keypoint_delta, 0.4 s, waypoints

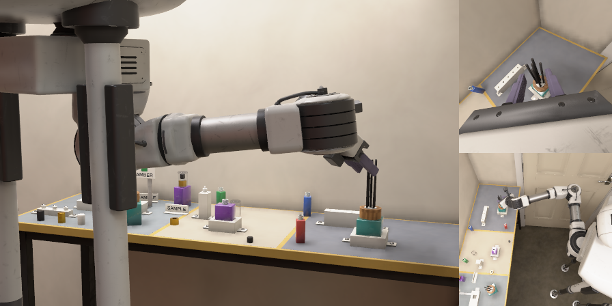R 314 241 1416, 67 61 42, 53 0 -85, 40. Base. Camera 422, 0 14 99, 100 0 0

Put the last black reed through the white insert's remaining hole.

R484470491 B499500500
